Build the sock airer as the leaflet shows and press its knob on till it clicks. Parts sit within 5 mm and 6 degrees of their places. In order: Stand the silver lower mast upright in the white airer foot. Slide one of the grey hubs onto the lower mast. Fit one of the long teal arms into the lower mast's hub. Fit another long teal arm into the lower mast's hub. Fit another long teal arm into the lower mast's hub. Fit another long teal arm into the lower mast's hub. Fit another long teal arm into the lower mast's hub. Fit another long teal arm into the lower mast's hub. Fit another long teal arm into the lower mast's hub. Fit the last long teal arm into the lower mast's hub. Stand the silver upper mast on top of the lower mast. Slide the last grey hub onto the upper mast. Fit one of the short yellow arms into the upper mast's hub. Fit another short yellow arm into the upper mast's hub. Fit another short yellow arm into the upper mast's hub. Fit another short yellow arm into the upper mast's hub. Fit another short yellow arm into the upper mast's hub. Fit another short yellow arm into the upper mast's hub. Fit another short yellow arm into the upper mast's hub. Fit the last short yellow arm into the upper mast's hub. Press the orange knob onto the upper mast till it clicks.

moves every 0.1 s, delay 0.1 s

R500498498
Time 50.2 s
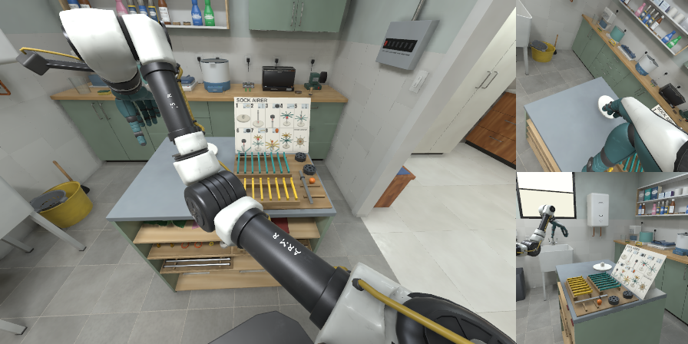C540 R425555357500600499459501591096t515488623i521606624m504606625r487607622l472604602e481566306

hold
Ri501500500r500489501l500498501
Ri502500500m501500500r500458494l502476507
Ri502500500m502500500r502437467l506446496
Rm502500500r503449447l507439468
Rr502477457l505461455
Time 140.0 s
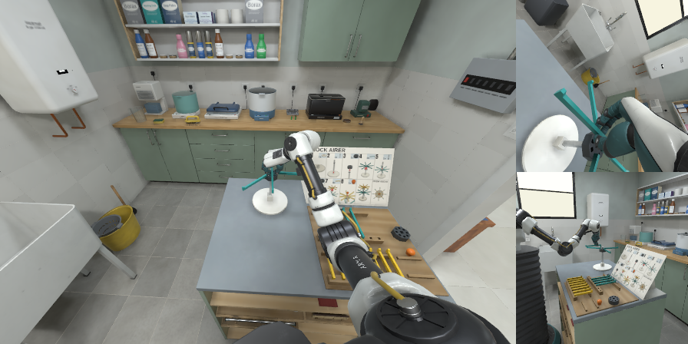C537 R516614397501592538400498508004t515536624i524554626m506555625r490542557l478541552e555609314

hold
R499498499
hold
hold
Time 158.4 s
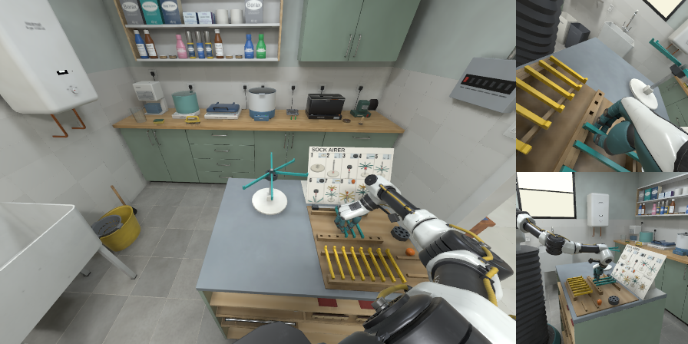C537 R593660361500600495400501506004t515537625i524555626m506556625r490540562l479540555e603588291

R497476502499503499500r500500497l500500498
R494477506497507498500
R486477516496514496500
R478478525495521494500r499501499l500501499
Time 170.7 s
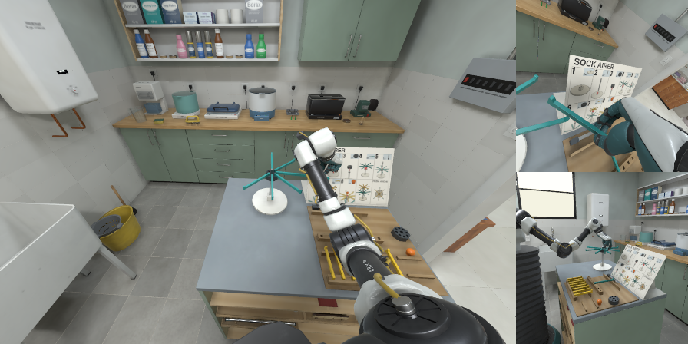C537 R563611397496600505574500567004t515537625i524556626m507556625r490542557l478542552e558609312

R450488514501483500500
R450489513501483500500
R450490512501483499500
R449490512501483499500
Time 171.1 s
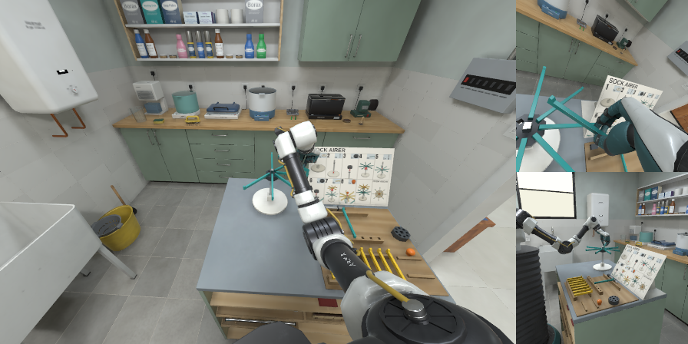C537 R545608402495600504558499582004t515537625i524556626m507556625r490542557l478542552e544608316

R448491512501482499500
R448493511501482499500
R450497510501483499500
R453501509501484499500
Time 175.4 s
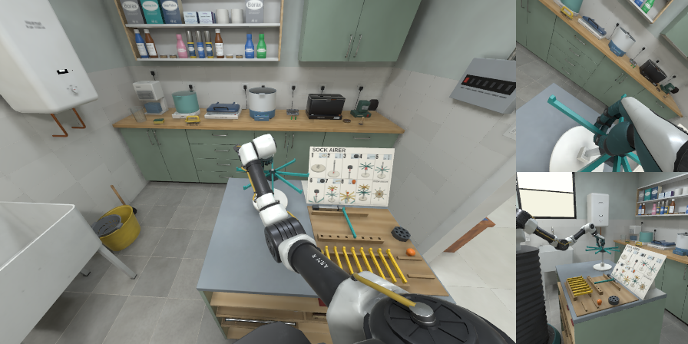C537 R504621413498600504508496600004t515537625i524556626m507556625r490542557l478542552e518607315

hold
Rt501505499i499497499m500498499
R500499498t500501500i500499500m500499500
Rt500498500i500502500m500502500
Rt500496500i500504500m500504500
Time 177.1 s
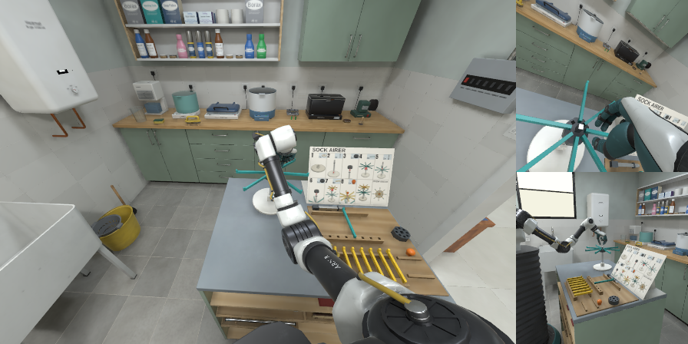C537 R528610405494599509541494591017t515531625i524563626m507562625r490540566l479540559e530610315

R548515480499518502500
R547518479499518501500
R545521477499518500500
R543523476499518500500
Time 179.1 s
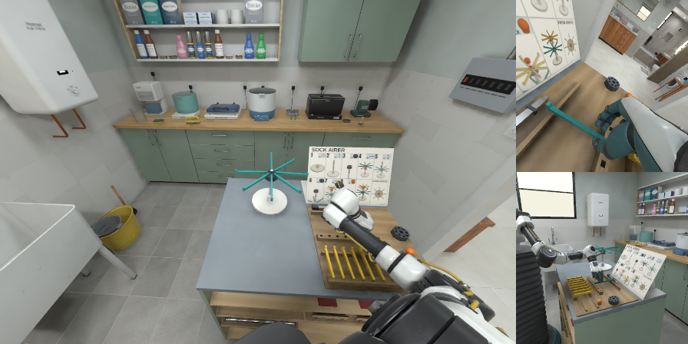C537 R603661361500600510600500494017t515531625i524563626m507562625r490540566l478539559e596609279

hold
hold
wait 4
R499499500
R499499501
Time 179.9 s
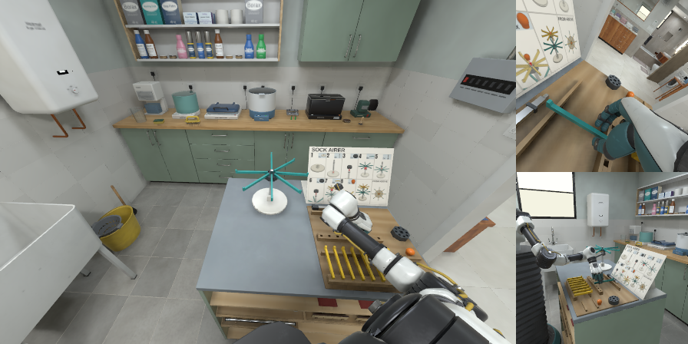C537 R603662362501599510600500493017t515531625i524563626m507562625r490540566l478539559e594611278

hold
hold
hold
R498500500t500506500i500494500m500495500
R498502501
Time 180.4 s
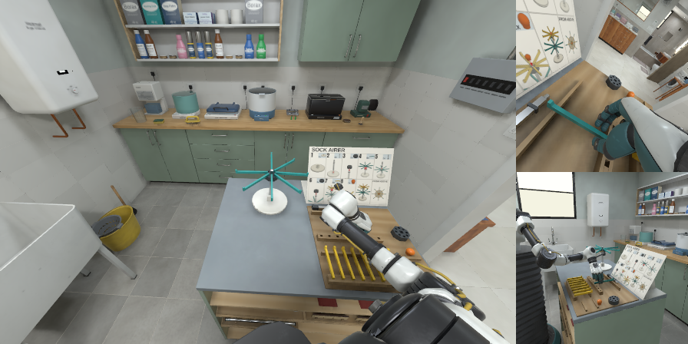C537 R603662362501599510600500493017t515531625i524563626m507562625r490540566l478539559e593611279

R498501500t500506500i500494500m499494500
R498499500t500506500i500494500m499494500
Rt500501500i500494500m500499500
Rt500504499i499497499m500498499
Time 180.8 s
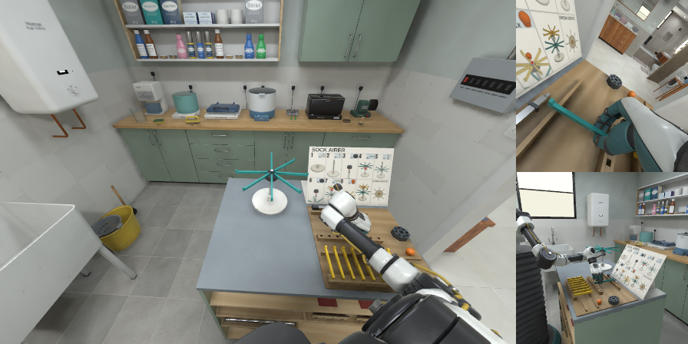C537 R602663362501599510600500493006t515536625i524557626m506556626r490540566l478539559e592612279

Rt501509496i498497497m500496497r500500498l501501498
R499498500t501511496i498498498r500500497
R499494500t501511497i499495499m500495498l501500497
R499489499i499494499r500500497l500500498
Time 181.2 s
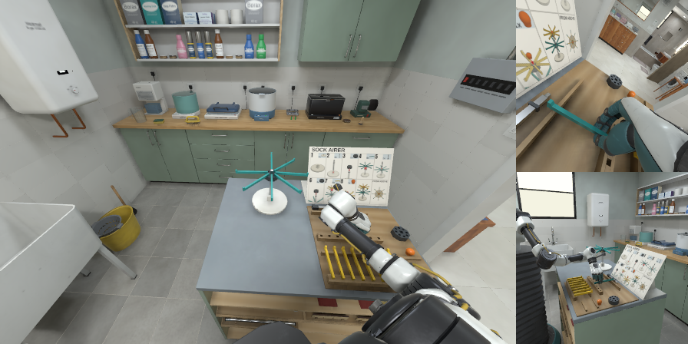C537 R602663362501599510600500493004t515537624i524556625m506556625r490540565l479540558e592613279

R499483499r500500497l500500498
R499478500m499494498r500500497l500500498
R497475503499499499500
R493473508500497499500r500501497l501501498
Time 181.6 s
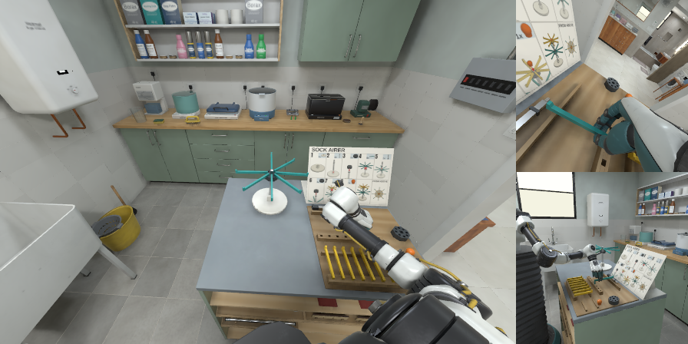C537 R602657362501599510600500493004t515537625i524555626m507556626r490540561l479540555e596608280

R486470518501494499500
R480468526502492499500r500501498l500501498
R474466530503492500500
R472466531504491500500r500501498l500501499
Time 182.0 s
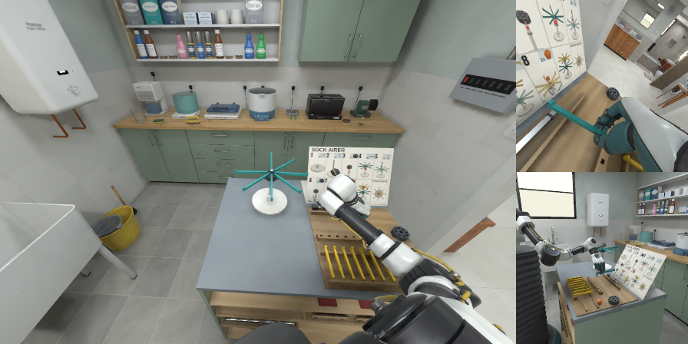C537 R597645370501599512600499501004t515537625i524555626m506555626r490541559l479541553e592608286

R471465532504491501500
R471465530503491501500
R469464529504491500500
R467465528504491500500
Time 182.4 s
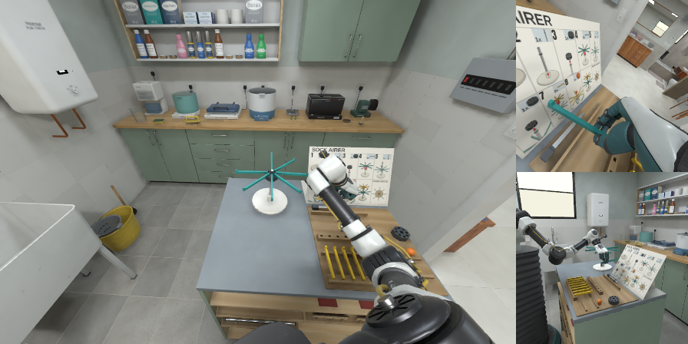C537 R584629385498599517599500516004t515537625i524555626m506555626r490542557l479542552e573613301

R465466527503492500500
R463468526503492500500
R460473525502491500500
R458477524501491500500
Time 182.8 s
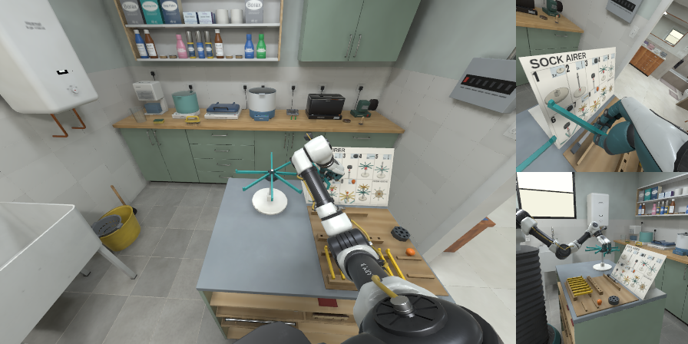C537 R571617395496598520596499527004t515537625i524555626m506555626r490542557l479542552e558611310

R454481524501491500500
R452485522501491500500
R451488520500491500500
R451489520500491499500
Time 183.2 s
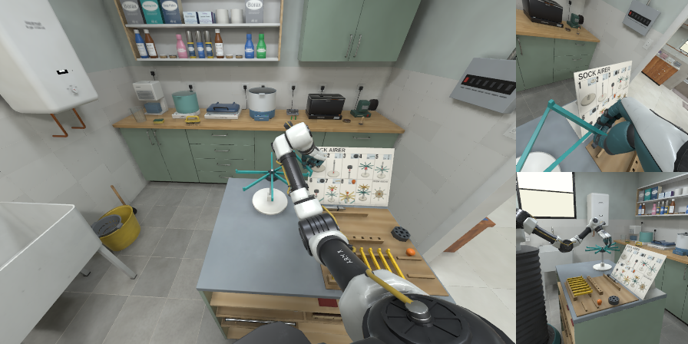C537 R552609406493598520592499539004t515537625i524555626m506555626r490542557l479542552e539605318

R450490519500491499500
R449492518500491499500
R449496516500490499500
R450500515500490498500
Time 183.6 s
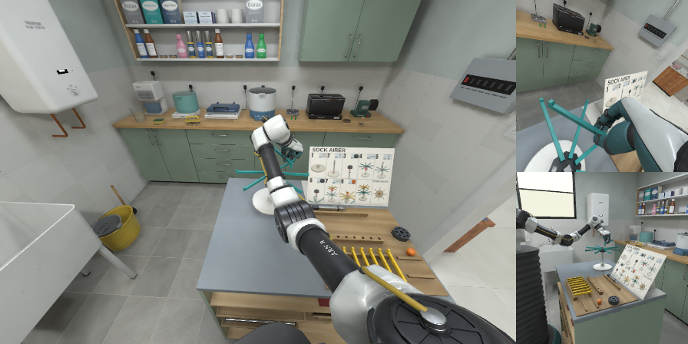C537 R529606416492598517585498553004t515537625i524555626m506555626r490542557l479542552e519594323

R457505511500492498500
R466510507500493499500
R476514503499495499500
R484514501499496500500
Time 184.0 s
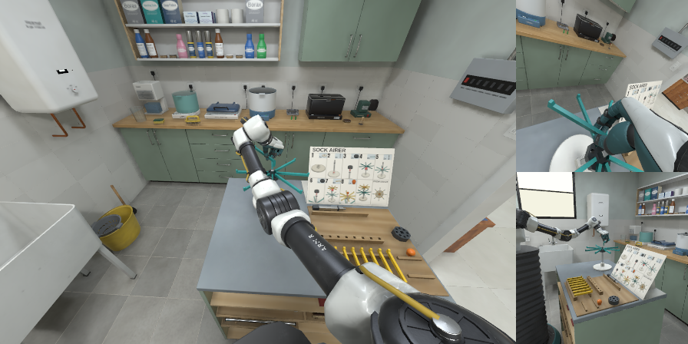C537 R513609421493599515579497562004t515537625i524555626m506555626r490542557l479542552e512589323

R492511499500498500500
R497507498
R499502498
hold
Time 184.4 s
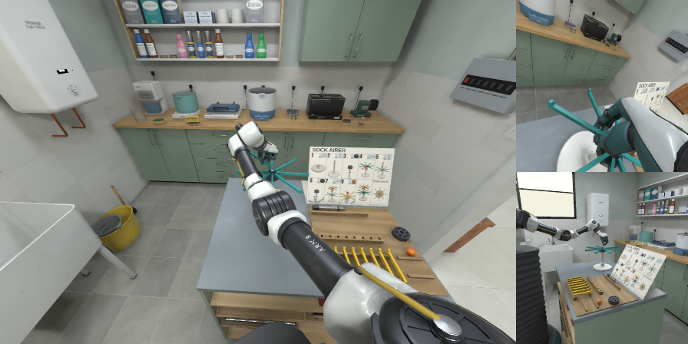C537 R509614422493599514576497565004t515537625i524555626m506555626r490542557l479542552e510589322

hold
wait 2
R500498498
R501498497
hold
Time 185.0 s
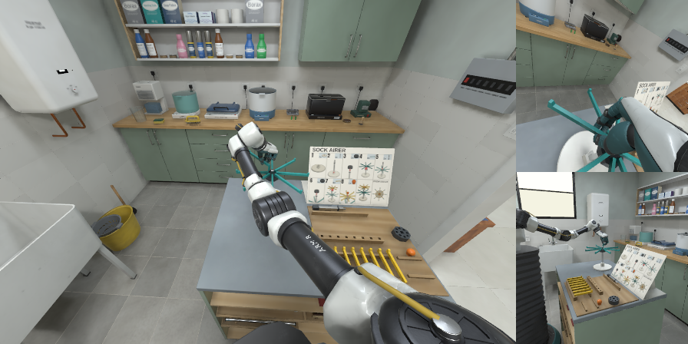C537 R509614422492599514576497565004t515537625i524555626m506555626r490542557l479542552e510589322

hold
hold
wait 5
R499498499500500499500
R497499499500499498500
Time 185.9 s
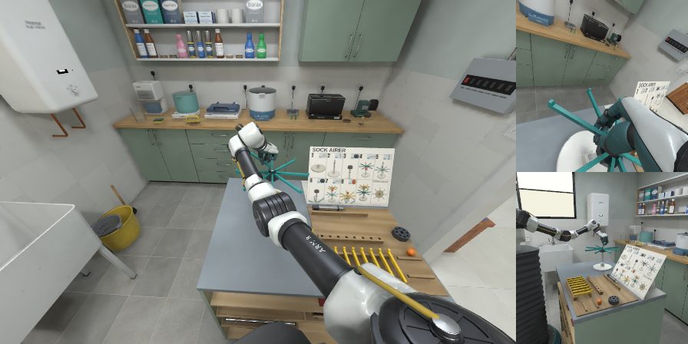C537 R509614421493599514576497564004t515537625i524555626m506555626r490542557l479542552e510590322

R497500500500499498500
R498501499
R499501499
R500503498
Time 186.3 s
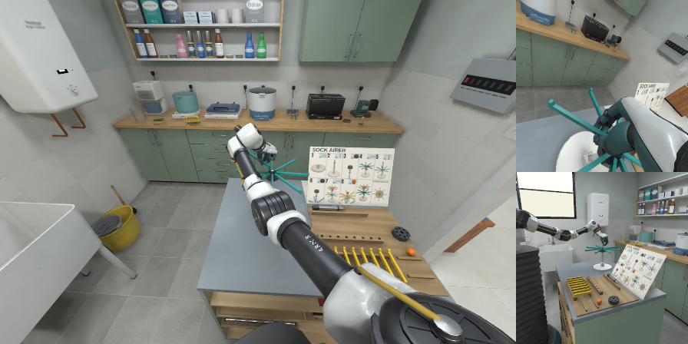C537 R508616422495599513576495565004t515537625i524555626m506555626r490542557l479542552e509589322

R500503498
R500504498
R500503498
R500503498
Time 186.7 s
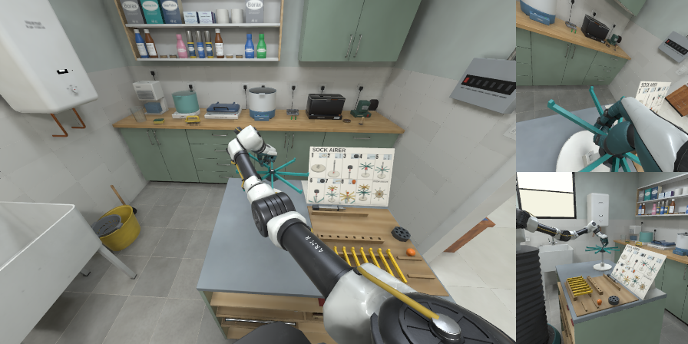C537 R508618422495599514576495565004t515537625i524555626m506555626r490542557l479542552e510589322

R500503498
R499504498
R499504498
R500504498
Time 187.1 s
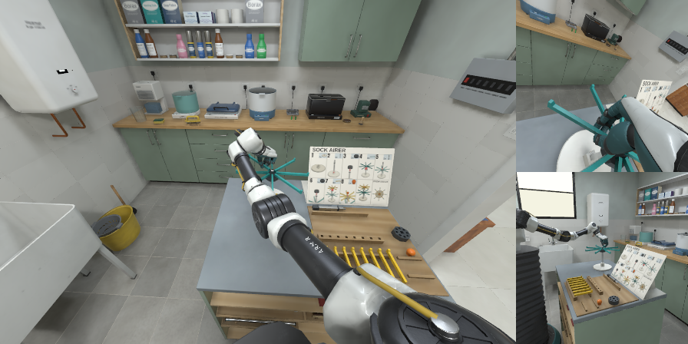C537 R508620422495599514576495565004t515537625i524555626m506555626r490542557l479542552e510590322

R500503498
hold
R500497498
hold
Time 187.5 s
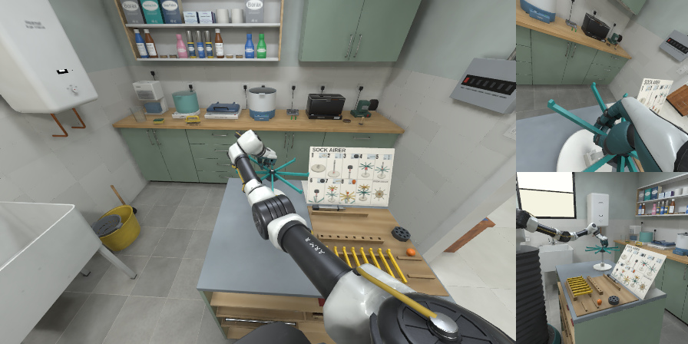C537 R509622422495599513576495565004t515537625i524555626m506555626r490542557l479542552e510591321

hold
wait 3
R499498499t501507498i500497498m500497498r500501500
R499499499t500502500i500499500m500499500r500501500
R499499498t500498500i500502500m500502500r500499500
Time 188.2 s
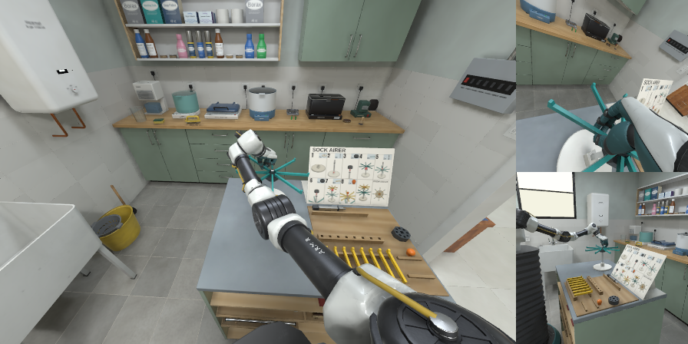C537 R509622422495599513576495565004t515537625i524555626m506556626r490542557l479542552e510591321

Rt500496500i500503500m500504500r500499500
Rt500494500i499507500m500506500r500499501l500500501
R500497498t500492499i499509499m500508499r500499504l500499502
R500491498t500495499l501497503
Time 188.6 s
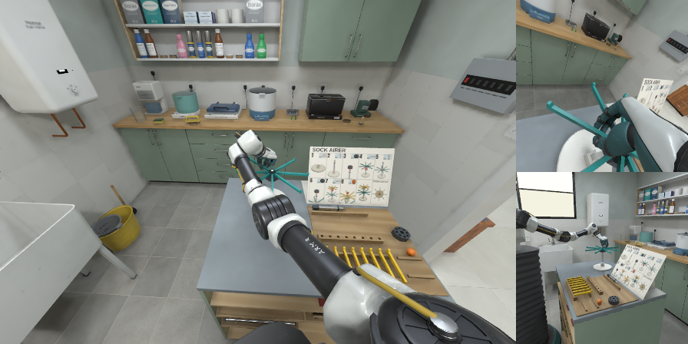C537 R508622422495599514576495565012t515533625i524559626m506560626r490541557l479542552e510591321

R501484499500499500500t500498499i500503499l500499503
R507478500500497500500i501500500m500501500r500500502
R518477500500495500500r500500502l500500502
R533480501500492500500
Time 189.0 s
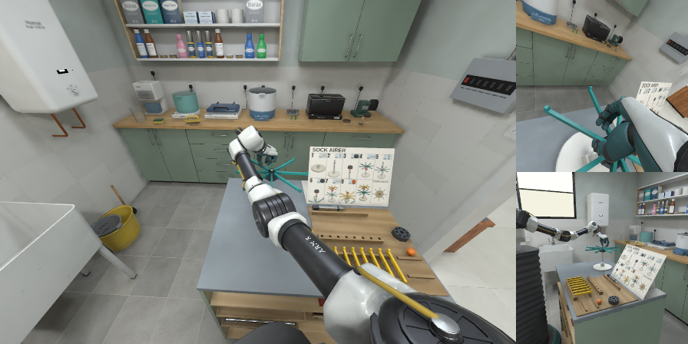C537 R510617422494599513574495567022t515528624i523565625m506565625r490540561l478540556e511590322

R546486503500490500500r500500502l500500502
R553493503501489500500r500500502l500500502
R554498501501490500500
R555502499500490499500t500501500r500500502
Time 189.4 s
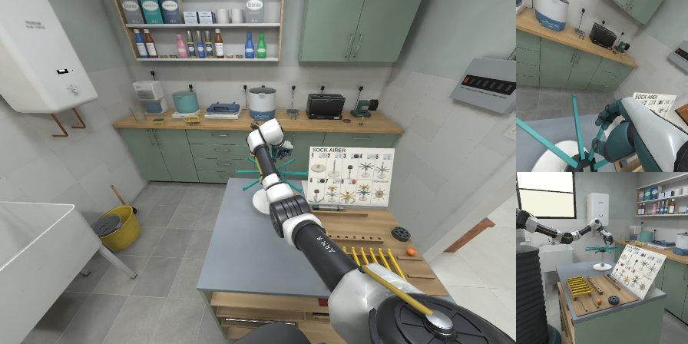C537 R530611424492599513563495577022t515528624i524565625m506565625r490540564l478540558e528596323

R553504498500490499500l500500501
R552506497501490499500
R552508495501491499500
R552513491500490498500
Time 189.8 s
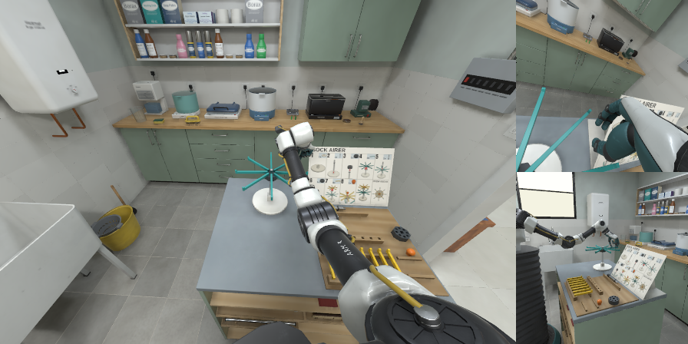C537 R551614423492599512552494585021t515529624i524565625m506565625r490540566l478540559e543599322

R549518487500489498500
R541525483499489498500
R535532478498489497500
R529536474497489497500
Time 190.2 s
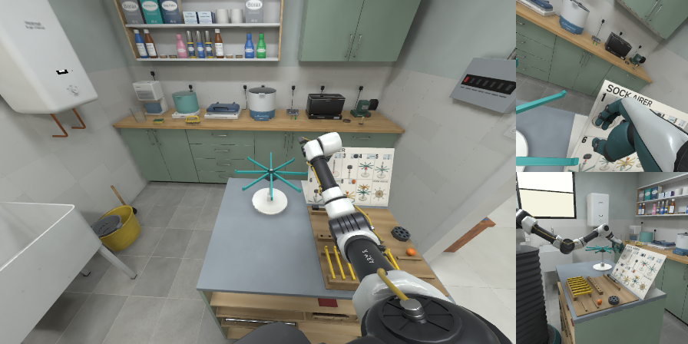C537 R571623419493599510538493592021t515529624i524565625m506565625r490540566l478540559e563603314

R525539472497489497500
R522538471497489497500
R519537471496489497500
R516533474496490498500
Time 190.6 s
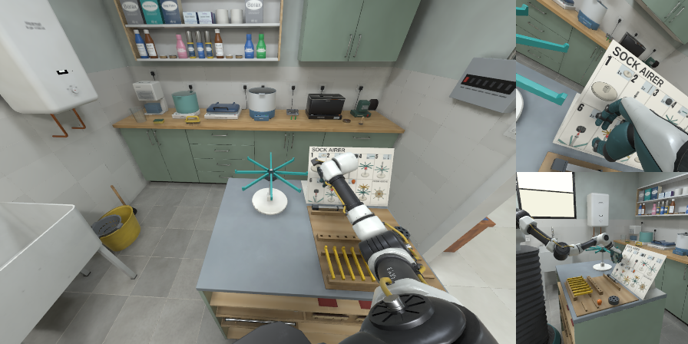C537 R584641406497600504520497598021t515529624i524565625m506565625r490540566l478540559e584606298

R512529478497491498500
R508523483499493498500
R505518489500495499500
R502513494
